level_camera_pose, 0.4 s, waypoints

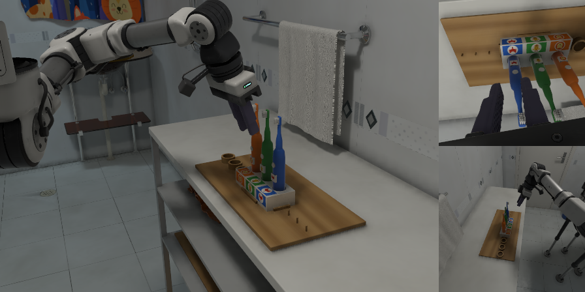R 46 298 876, 30 94 17, -51 1 86, 23. Camera 507, -2 36 93, 100 4 0
R511575469530594517449501586023

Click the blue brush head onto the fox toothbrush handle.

R506571466530594517449500586080
